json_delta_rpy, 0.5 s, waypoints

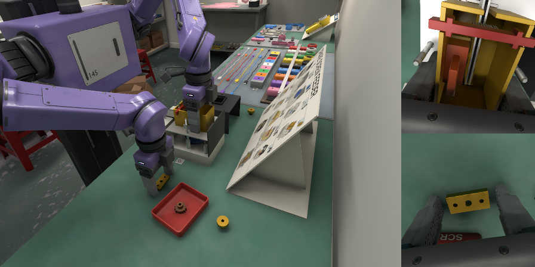R 440 -204 793, 0 0 -100, 0 100 0, 68. L 485 -39 890, 0 0 -100, 0 100 0, 64. Base. Camera 729 -513 1244, -37 71 -60, 90 43 -5

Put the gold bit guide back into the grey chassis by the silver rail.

{"right": {"position": {"x": 0.0, "y": 0.0, "z": 0.1}}, "left": {"position": {"x": 0.1, "y": 0.2, "z": -10.3}, "rotation": {"roll": 0.0, "pitch": 0.1, "yaw": 0.0}, "grip": 0.58}}
